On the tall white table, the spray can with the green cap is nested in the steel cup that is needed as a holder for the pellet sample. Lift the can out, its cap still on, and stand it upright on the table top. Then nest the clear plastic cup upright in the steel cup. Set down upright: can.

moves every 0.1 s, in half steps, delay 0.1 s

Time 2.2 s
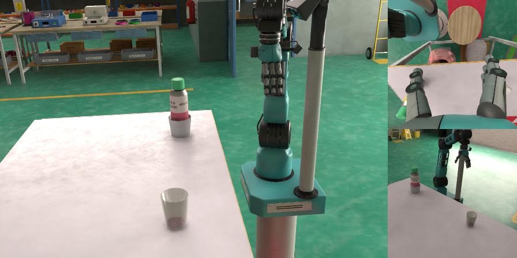C523 R549595547500600500505500400106t500436622i519562623m500562623r481562623

hold
R492500508500498500500t500503500i500496500m500496500r500496500
R481498518497496501500t500507500i500493500m500493500r500493500
R465494535497490503500t500510500i500490500m500490500r500490500
R447494551494482504500t500511499i500490499m500490499r500490499
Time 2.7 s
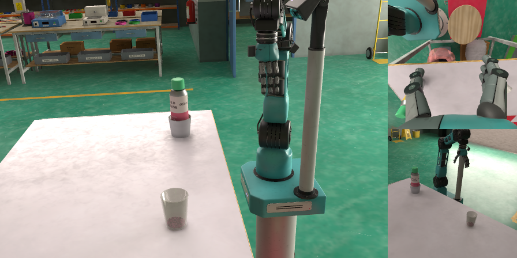C523 R546595550500600499507499400101t500441622i519557624m500557624r481557624

R433492565493472506500t500507502i500497501m500497501r500497501
R424490574494464508500t500497500i500501500m500501500r500501500
R420490579495462511500t500498500i500499500m500499500r500499500
R417490582494464515500t500501498
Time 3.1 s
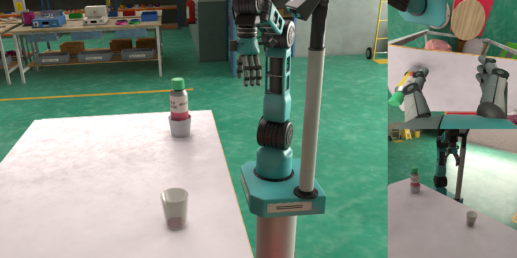C523 R531593564496600494529495404091t500446623i519552624m500552624r481552624

R418492580497472518500t500504498i500497499m500497499r500497499
R418492580498480519500t500505500i500499500m500499500r500499500
R418492578499492517500t500517501i500492501m500492501r500492501
R416494579499504517500t500499500i500499500m500499500r500499500
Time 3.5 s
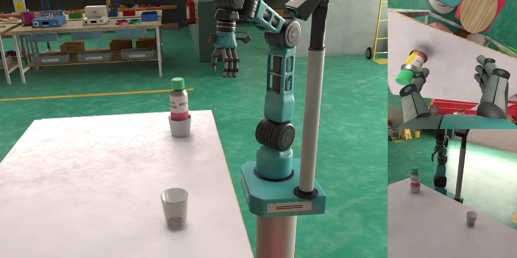C523 R514591581487598489546496411084t500449622i519549623m500549623r481549623

R416496579499516517500t500503500i500498500m500498500r500498500
R417498577500526515500t500495499i500503499m500503499r500503499
R420500574499530513500t500497499
R428500567499530508500
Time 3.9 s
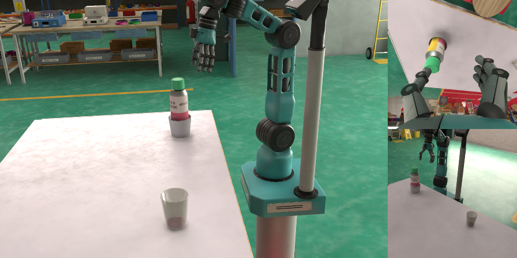C523 R496590597475596491534500406080t500452622i519547623m500547623r481547623

R445500552499524506500
R460500537500516504500i500501500
R480500522
hold
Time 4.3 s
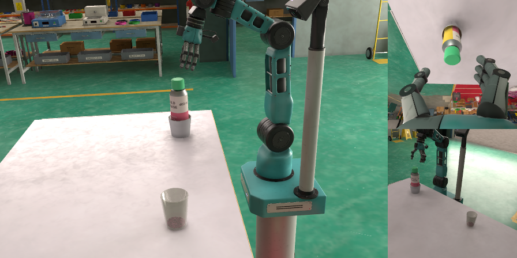C523 R485590607470595494520500402083t500451622i519548623m500548623r481548623

hold
Rt500501500i500499500m500499500r500499500
R498510499t500504500i500496500m500496500r500496500
R495522496499500502500t500505500i500495500m500494500r500494500
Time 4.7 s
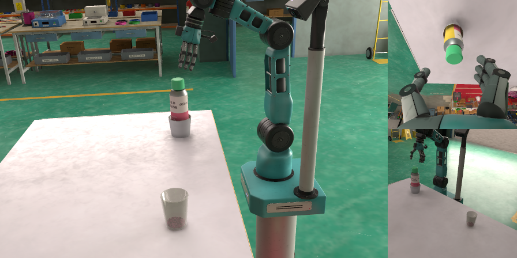C523 R485591608470595494520500402082t500451622i519548623m500548623r481548623

R490538493498500504500i500495500
R485550494498500506500i500495500m500494500r500494500
R483556495t500502500i500495500m500494500r500494500
R485552495t500502500i500495500m500494500r500494500
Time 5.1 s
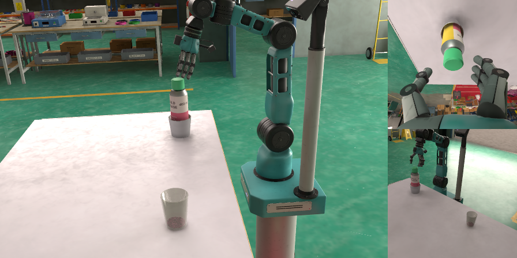C523 R482599606467594493519500402072t500455622i519543623m500541623r481541623

R486540496499500502500t500503500i500495500m500495500r500495500
R490526498t500504500i500495500m500495500r500495500
R496512500t500505500i500495500m500495500r500495500
Rt500505500i500495500m500495500r500495500
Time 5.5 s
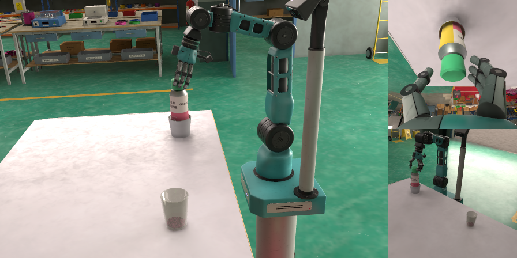C523 R480607606466594493520500402063t500457622i519537623m500535623r481535623

R500500500t500505500i500495500m500495500r500495500
Rt500504500i500495500m500495500r500495500
Rt500504500i500495500m500495500r500495500
Rt500505500i500495500m500495500r500495500
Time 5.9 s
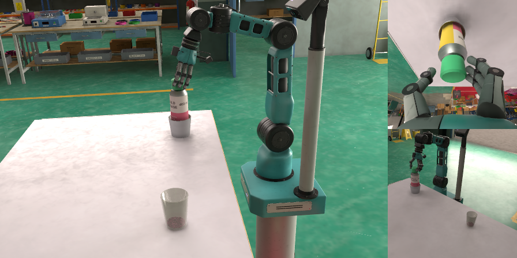C523 R480607606466594493520500402053t500462622i519532623m500530623r481530623

Rt500505500i500495500m500501500r500495500
Rt500505500i500495500m500501500r500495500
Rt500505500i500495500r500495500
Rt500505500i500495500r500495500
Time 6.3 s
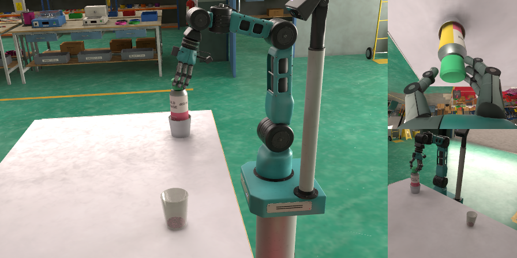C523 R480607606466594493520500402048t500467622i519526623m500530623r481524623

Rt500505500i500495500r500495500
Rt500505500i500495500r500500501
Rt500505500i500495500r500501500
Rt500504499i500498499m500498500r500497499
Rt500510497i500495498m500494499r500492497
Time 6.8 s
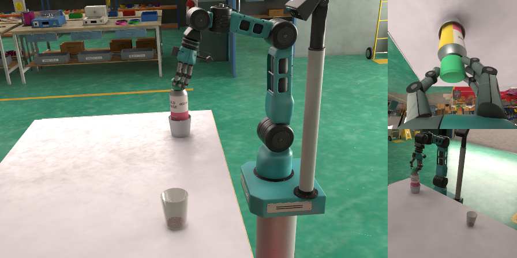C523 R480607606466594493520500402042t500472622i519522623m500529623r481522623

Rt500514496i500493498m500492499r500490497
Ri500492498r500491498
Rt500514497i500492498m500492499r500490498
Ri500492498
Rt500515496
Ri500492498
hold
R500498500t500516496i500491498m500492499r500490497
R500494500
R500490500t500517495
R500486500t500519494i500490497m500490498r500488496
R502486501t500520494
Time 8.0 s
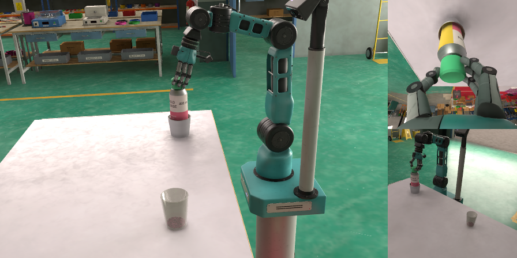C523 R479607606466594493520500402040t500473621i519520623m500528623r481521623

R502490501
R500490500r500488497
R500494500
hold
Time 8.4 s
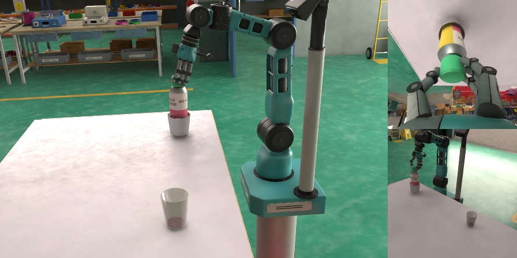C523 R480605606466594493520500402040t500473621i519520623m500528623r481520623

hold
hold
hold
hold
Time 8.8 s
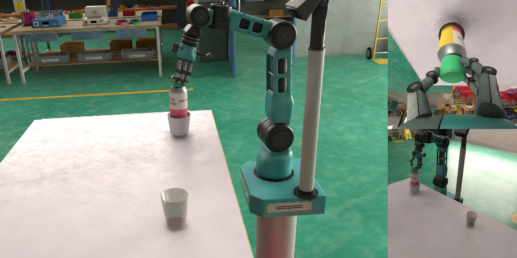C523 R480605606466594493520500402040t500473621i519520623m500528623r481520623

hold
hold
hold
hold
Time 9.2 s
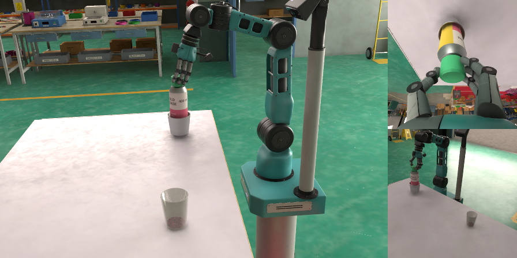C523 R480605606466594493520500402040t500473621i519520623m500528623r481520623

hold
hold
hold
hold
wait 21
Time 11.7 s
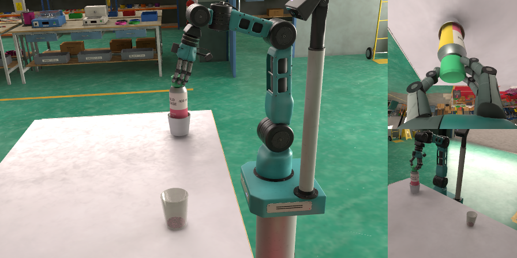C523 R480605606466594493520500402040t500473621i519520623m500528623r481520623

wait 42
Ri500491498m500489498r500487496
hold
hold
hold
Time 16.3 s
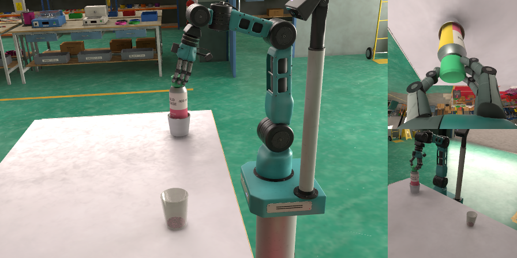C523 R480605606466594493520500402040t500473621i519520623m500528623r481520623

hold
hold
hold
hold
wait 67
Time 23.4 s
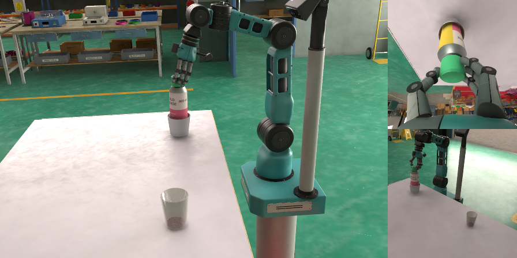C523 R480605606466594493520500402040t500473621i519520623m500528623r481520623

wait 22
Rt500519495m500489497r500487495
hold
hold
hold
hold
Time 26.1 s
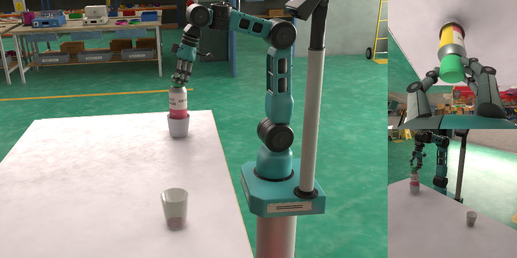C523 R480605606466594493520500402040t500472622i519520623m500527623r481519623

hold
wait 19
Rt500520494m500490498r500489497
hold
hold
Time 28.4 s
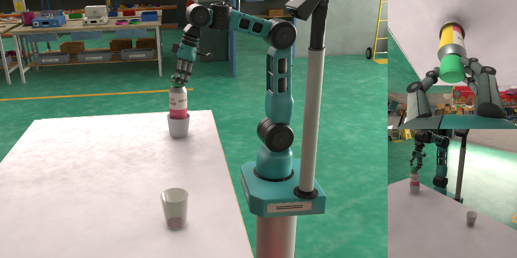C523 R480605606466594493520500402040t500472622i519520623m500527623r481520623

hold
hold
hold
hold
hold
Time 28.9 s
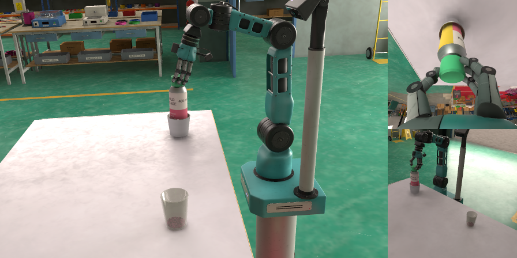C523 R480605606466594493520500402040t500472622i519520623m500527623r481520623

hold
hold
hold
hold
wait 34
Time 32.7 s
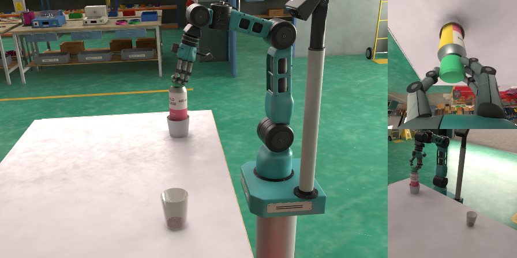C523 R480604606466594493520500402040t500472622i519520623m500527623r481520623

R500484500
R500468500
R500450500
R500438500
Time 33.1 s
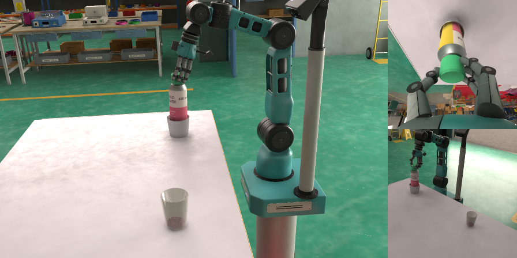C523 R480601606466594493519500402040t500472622i519520623m500527623r481520623

R497438501
R490446502500500500500
R470460509500504500500
R449472517500508500500
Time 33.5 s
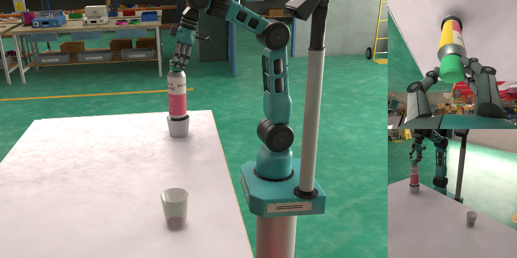C523 R479589606466594493519500402040t500472622i519520623m500527623r481520623

R424486524500510500500
R410498526502510501500
R410514526502510501500
R422528525500508500500
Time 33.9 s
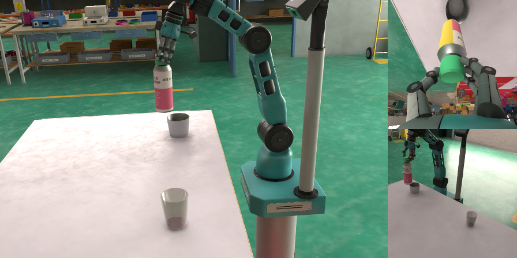C523 R464586610466594495513500401040t500472622i519520623m500527623r481520623

R444546519500506500500
R460562513
R480568506499502502500
R491566500
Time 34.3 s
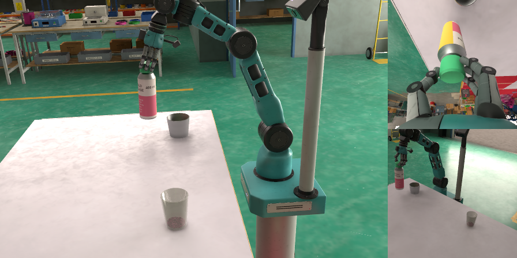C523 R451595615466594497508500400040t500472622i519520623m500527623r481520623

R500546500
R500534500
R502522501
R502516501
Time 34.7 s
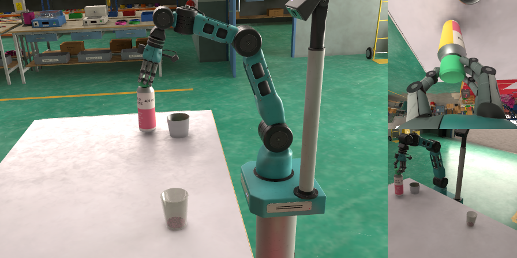C523 R449607615466594497508500400040t500472622i519520623m500527623r481520623

R502508501
hold
hold
R498504499t500517495i500496499m500491498r500493498
Rt500511499i500501501m500497500r500499501
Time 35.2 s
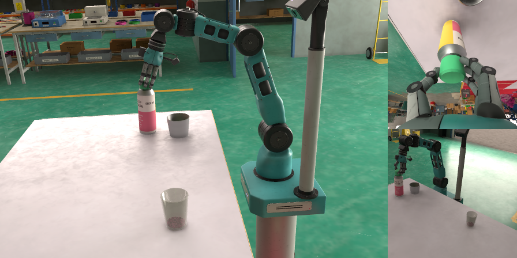C523 R450609615466594497508500400040t500473622i519520623m500527623r481520623

Rt500495505i500524503m500508503r500523504
Rt500475504i500548496m500522503r500548497
Rt500464500i500558486m500532500r500555488
Rt500471497i500545483
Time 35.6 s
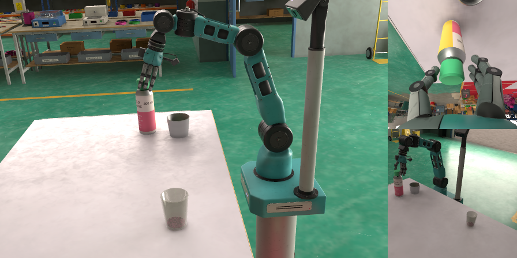C523 R450609615466594497508500400064t500462626i519550625m500541626r481550626

Rt500481496i500521489m500516497
Rt500490497i500508494r500511493
Rt500494498i500505496
R502498501t500499498m500499499r500507495
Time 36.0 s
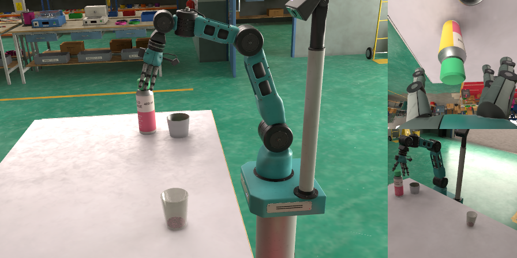C523 R450609615466594497508500400106t500438623i519582612m500562624r481581612

R506484501t500503499m500495499
R513466501t500503499
R520446500t500503499m500496499
R524436500t500503500m500499500
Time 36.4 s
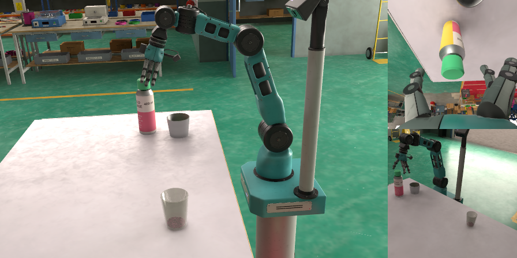C523 R451604615466594497508500400102t500441622i519586608m500557623r481586608

R525446487500496500500t500508502i500498501m500487503r500499501
R523466466500492500500t500500499i500499500m500499500r500499500
R521492437499484502500t500501500i500501500m500497500
R521510416498478504500t500509502i500499501m500486501r500499501
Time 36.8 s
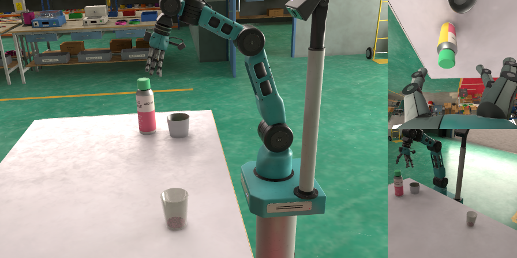C523 R457595608465594495514500401093t500444622i519585609m500552624r481584610

R522518398498474504500t500500499i500501500m500503499r500503497
R521522396498474504500t500499499i500501500r500503497
R522524394498474506500r500503497
R524524395498474506500r500503497
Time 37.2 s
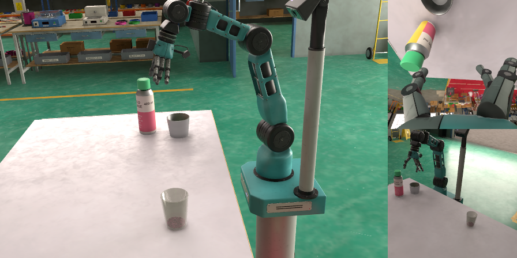C523 R462599587464592488533500405093t500445622i519586609m500553624r481583611

R523524392498474506500
R522524394498474506500i500501499
R521524396495474507500
R520524398495476507500
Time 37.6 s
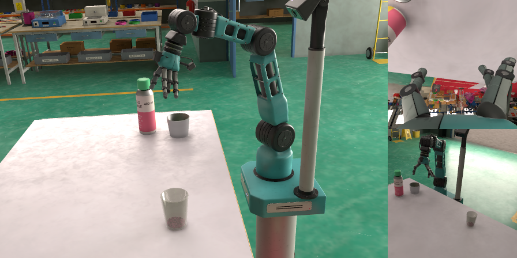C523 R466604567463591480548500412095t500444622i519585610m500555623r481584611

R521522396496476505500
R521522396496476505500
R520522398495478507500
R523524397495480507500
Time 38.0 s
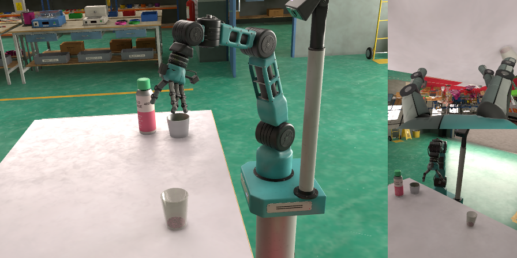C523 R470609545464589471562500422096t500444622i519585610m500555623r481584611

R521524396494480504500
R519524399494480504500
R520524398496482505500
R522522398496484505500
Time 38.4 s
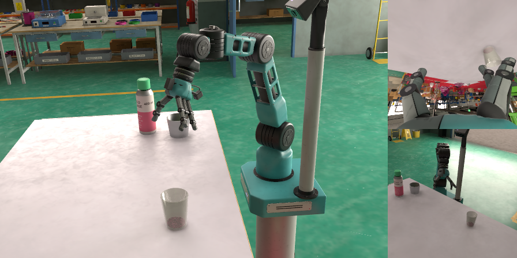C523 R475614522465586463573500432096t500444622i519585610m500555623r481584611

R520522398495484502500
R520522398495484502500
R519524395497484503500
R520524398497484503500
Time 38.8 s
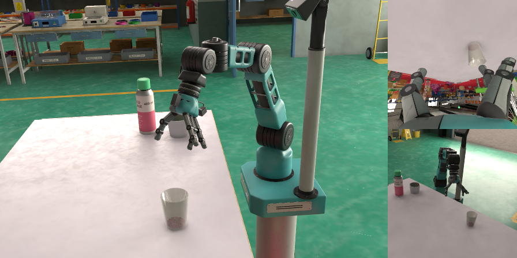C523 R480619500468584457580500440096t500444622i519585610m500555623r481584611

R519522401497486503500
R518518412497490503500
R515516430497492501500
R508510456498494499500
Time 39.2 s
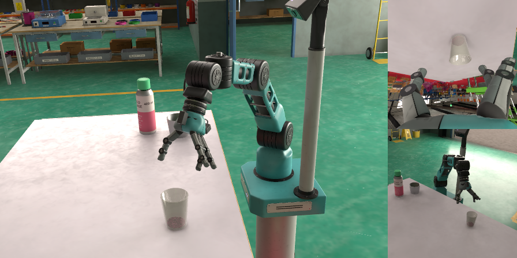C523 R484623480471583453585501448096t500444622i519585610m500555623r481584611

R502504479
R501502494
hold
hold
R496506494t500502500m500498500r500503498
